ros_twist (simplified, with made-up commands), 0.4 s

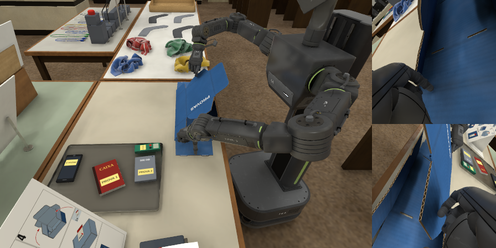R 410 -281 112, -4 -7 -100, 45 89 -8, 30, tips 13 10 91, 13 69 92, 5 36 62, -9 34 56, -18 33 50. L 544 113 13, 1 -2 -100, -35 94 -2, 53, tips 12 7 104, 12 -81 106, 5 -37 57, -8 -35 50, -18 -34 46. Base. Camera 689 704 642, -16 -74 -65, -98 21 1

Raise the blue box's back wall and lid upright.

right_twist: {linear: {x: 0.052, y: -0.037, z: 0.120}, angular: {x: 0.01, y: -0.01, z: -0.58}}
right_gripper: {position: 0.030}
right_thumb: {thumb_x: 0.000, thumb_y: 0.000, thumb_z: 0.000}
right_index: {index_x: 0.000, index_y: 0.000, index_z: 0.000}
right_middle: {middle_x: 0.000, middle_y: 0.000, middle_z: 0.000}
right_ring: {ring_x: 0.000, ring_y: 0.000, ring_z: 0.000}
right_little: {little_x: 0.000, little_y: 0.000, little_z: 0.000}
left_twist: {linear: {x: 0.000, y: 0.000, z: 0.000}, angular: {x: 0.00, y: 0.00, z: 0.00}}
left_gripper: {position: 0.038}
left_thumb: {thumb_x: 0.000, thumb_y: -0.007, thumb_z: 0.000}
left_index: {index_x: 0.000, index_y: 0.006, index_z: 0.001}
left_middle: {middle_x: 0.000, middle_y: 0.000, middle_z: 0.000}
left_ring: {ring_x: 0.000, ring_y: 0.001, ring_z: 0.002}
left_little: {little_x: 0.000, little_y: 0.000, little_z: 0.000}
cmd_vel: {linear: {x: 0.000, y: 0.000}, angular: {z: 0.000}}
